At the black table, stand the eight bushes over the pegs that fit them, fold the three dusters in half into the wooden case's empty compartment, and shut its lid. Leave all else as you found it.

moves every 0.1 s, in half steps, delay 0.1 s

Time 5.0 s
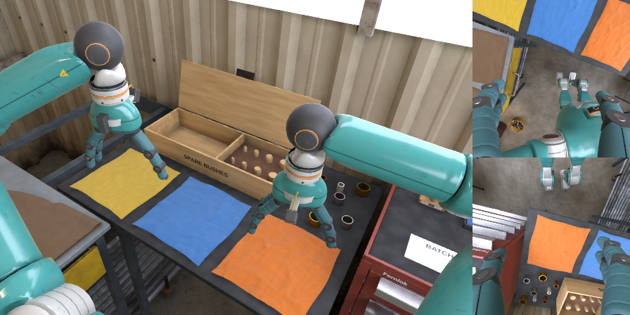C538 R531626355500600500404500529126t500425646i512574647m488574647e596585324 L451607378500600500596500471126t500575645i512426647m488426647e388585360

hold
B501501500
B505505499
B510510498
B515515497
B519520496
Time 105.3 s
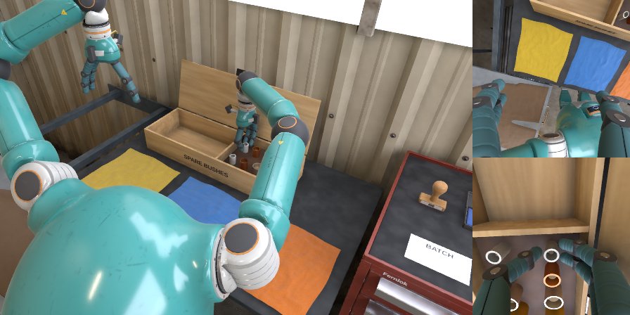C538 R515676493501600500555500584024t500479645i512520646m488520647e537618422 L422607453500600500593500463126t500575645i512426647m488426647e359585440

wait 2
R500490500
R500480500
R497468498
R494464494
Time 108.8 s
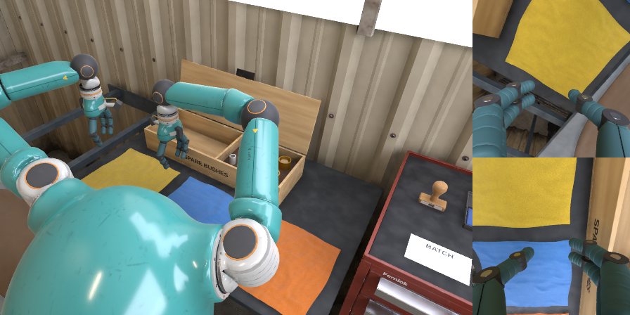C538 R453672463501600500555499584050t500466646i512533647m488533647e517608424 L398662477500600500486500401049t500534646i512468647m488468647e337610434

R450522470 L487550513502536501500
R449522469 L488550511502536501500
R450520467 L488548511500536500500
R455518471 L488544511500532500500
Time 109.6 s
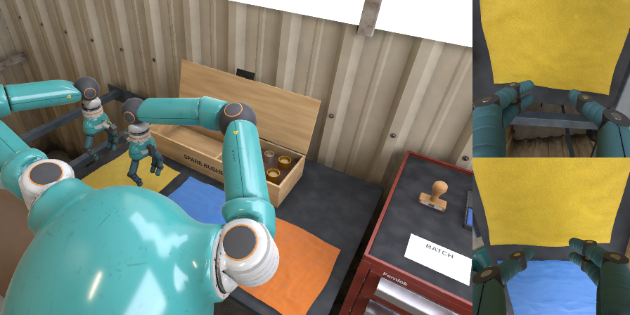C538 R436679452501600500555499584050t500466646i512533647m488533647e504610425 L393679481500600500446500416050t500534646i512467647m488467647e337613434

R498502499
R500500500
hold
R500500500 L500500500
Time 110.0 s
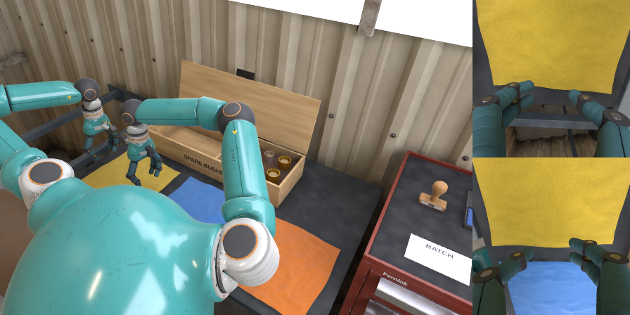C538 R436679452500600500555500584050t500466646i512533647m488533647e504610425 L393679481500600500445500416050t500534646i512467647m488467647e337612434

R500506500 L500506500
R500516500 L499516497
R501526503 L501526496
R501532503 L501532496
R501534503 L501536496
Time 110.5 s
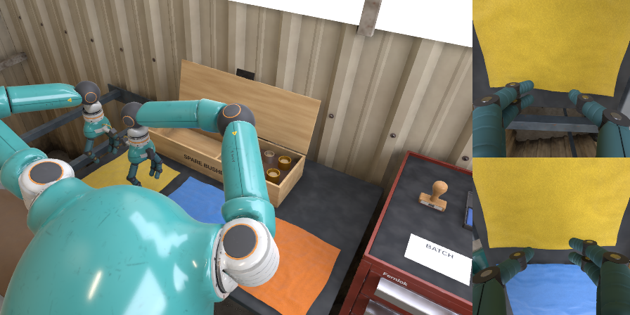C538 R436683452500600500555500584050t500466646i512533647m488533647e504613426 L393683481500600500445500416050t500534646i512467647m488467647e337613434

R499534502 L499536494
R499528502 L501530496
R499520502 L501522496
R502510501
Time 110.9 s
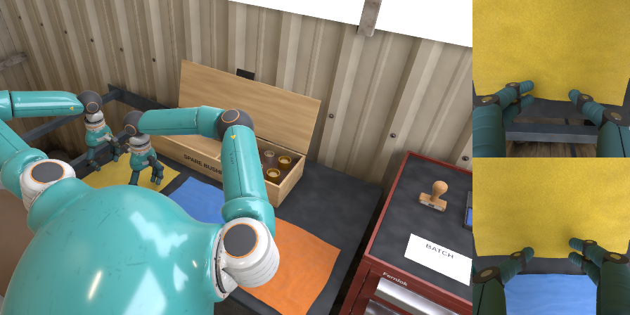C538 R436690453500600500555500584050t500466646i512533647m488533647e504616426 L393690480500600500445500416050t500534646i512467647m488467647e337614435

hold
R500500500 L500500500
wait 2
R500502500 L500502500
R500506500 L500504500
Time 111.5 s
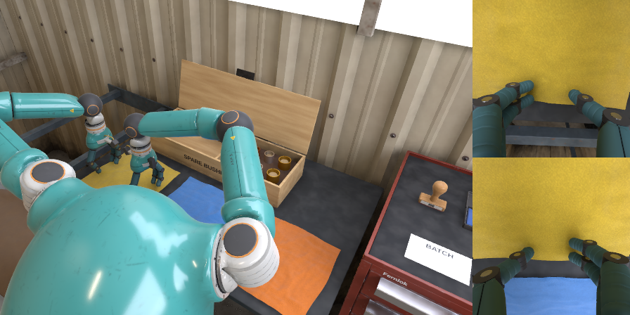C538 R436691453500600500555500584050t500466646i512533647m488533647e504617426 L393691480500600500445500416050t500534646i512467647m488467647e337614435

R500508500 L500506500
R500506500 L500506500
R500506500 L500506500
R500506500 L500506500
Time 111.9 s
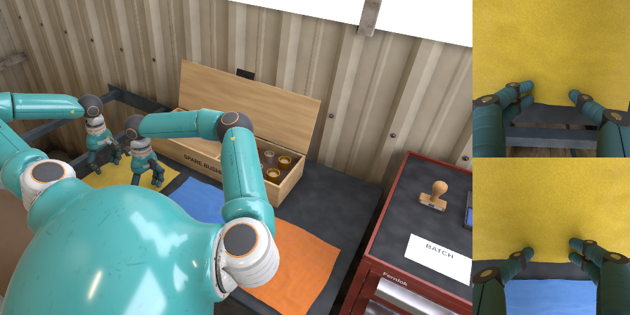C538 R436692453500600500555500584050t500466646i512533647m488533647e504618427 L393692480500600500445500416050t500534646i512467647m488467647e337614435

R500506500 L500506500
R500508500 L500506500
L500508500
hold
L500506500
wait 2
Rt500505500i500495500m500495500 Lt500495500i500505500m500504500
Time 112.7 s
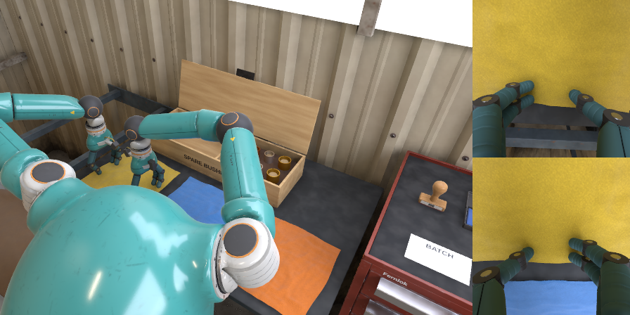C538 R436693453501600501555499584050t500466646i512533647m488533646e503618427 L393692480500600500445500416050t500534645i512468646m488468646e337614435

R500506500
R500506500497500501500 Lm500505500
Rt500505500i500495500m500495500 Lt500500499i500505500
Rt500505500i500495500m500495500 Li500505500m500505500
Rt500506500i500495500m500499500 Li500505500m500500501
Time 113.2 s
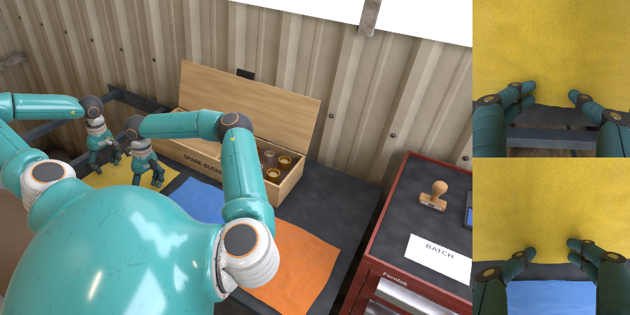C538 R436693453501600500555499584043t500470646i512530647m488531647e503618427 L394692480500600501445501416046t500534645i512471646m488470646e337614436

R498506496t500506500i500494500 Li500505500m500499500
Rt500506500 Lt500501501i500505500
Rt500506500i500498500
Rt500506499i500498499 Lt500495500i500505499m500504500
Rt500507499 Lt500483496i500514496m500514497
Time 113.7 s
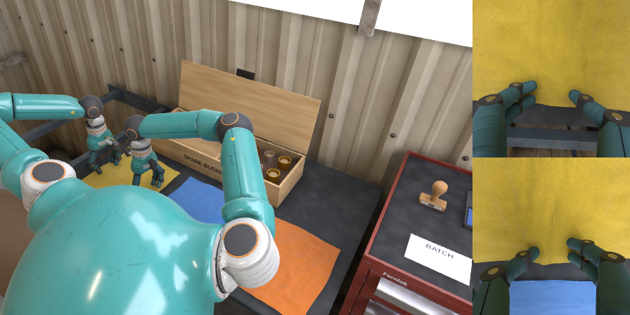C538 R436692453501600500555499584039t500475646i512531647m488532647e503618427 L394692480501600501445501416046t500534645i512472647m488470646e337614435

Rt500507499i500498499 Lt500472491i500523493m500523494
Ri500499500m500499500 Lt500470488i500525492m500525492
Rt500506500m500499500 Lt500478490i500519493m500521493
Rt500505500 L500502500t500486495i500514496m500515496
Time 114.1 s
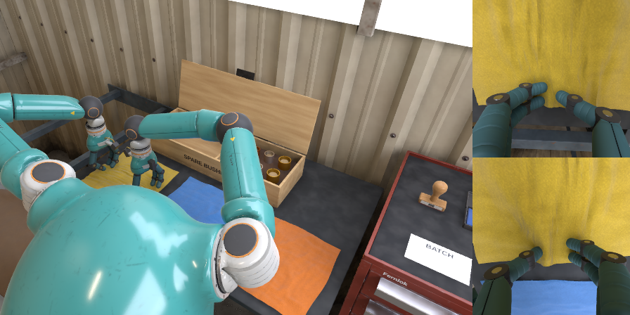C538 R436693453501600500555500584034t500480646i512529647m488533647e503618427 L393693480500600500445500416000t500506636i512493640m488491641e337614436

Rt500506500 Lt500492499i500510498m500510498
R502506501t500511495i500491498m500491498 L500504500t500513511i500492507m500492507
Rt500522489i500481495m500481496 L500506500t500517509i500493506m500487506
Rt500529483i500474492m500474493 Li500496505
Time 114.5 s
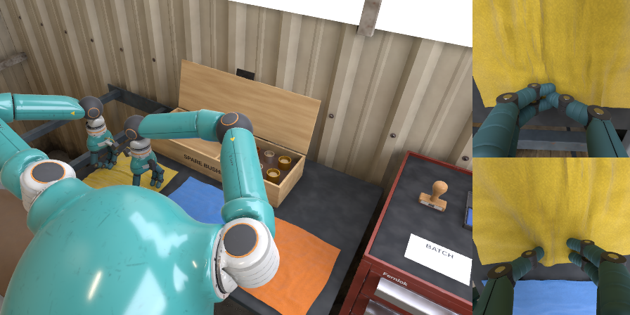C538 R436693453500600500555500584024t500487644i512527646m488531646e503618427 L394693479500600500445500416000t500505640i512496643m488496642e337614436

Rt500522488i500479493m500477494 Lt500511504i500498504
R499504502t500514493i500485495m500484495 Li500499503
R499504502t500511496i500487496m500487496 Li500500502
R500506500t500511495m500486495 Li500501502m500496502
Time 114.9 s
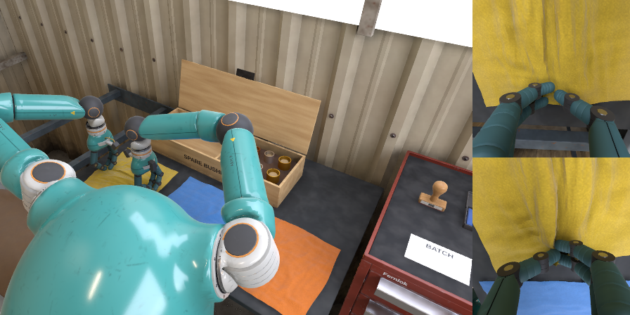C538 R436693453500600500555500584000t500504636i512512643m488515643e503619427 L394693480500600500445500416003t500513643i512497645m488488645e337614436

R500508500t500512494i500486495m500485495 L497508498i500502502
Rt500513493i500485494m500484494 L497508498t500503501i500500501
L497508498t500490497i500507497m500507498
R501506503i500485494m500483494 L497508498t500478490i500515491m500516493
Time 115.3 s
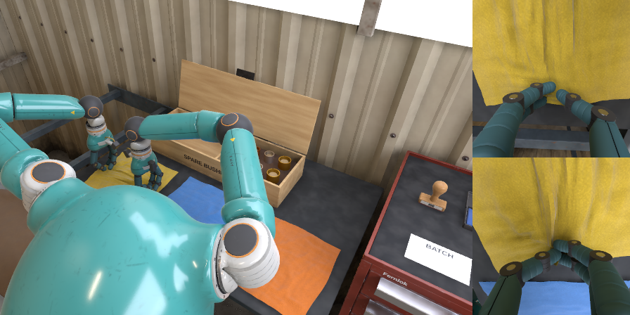C538 R436693452501600500555500584000t500505638i512510644m488516644e503618427 L394693480501600500445501416006t500516644i512498646m488486646e337614436

Rt500513492 Lt500473485i500520487m500521490
Rt500514492i500485493 Li500518489m500519491
Rm500482493 Lt500483490m500511495
Ri500485493 L500504500m500509496
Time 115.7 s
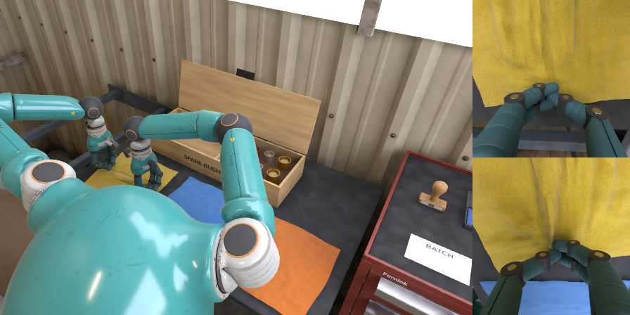C538 R436693452501600500555500584000t500505638i512510644m488516644e503618427 L393693479500600500445500416000t500503639i512503643m488499640e337614436

R501506503t500514491
Rt500515491m500481493 L499506502m500509496
Rm500480492 Li500517491m500510496
R502506501
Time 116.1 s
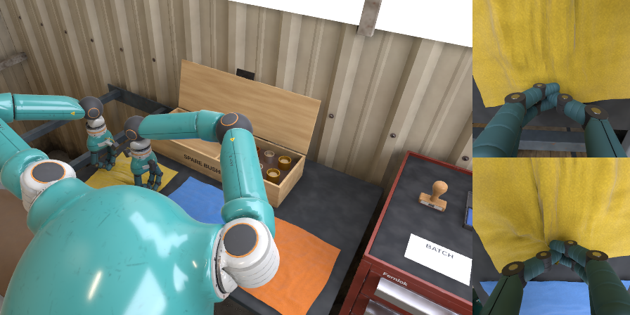C538 R436693453500600500555500584000t500506639i512506643m488517645e503618427 L394693480500600500445500416000t500503640i512504643m488500642e337614436

Rt500515490i500488494 Lt500484490i500517491m500510495
Lt500483490m500510495
hold
R499500502 L499500502t500506505i500496503m500495505
Lt500505505
R500502500m500479491 Li500496503m500497504
L501504503t500500503m500500503
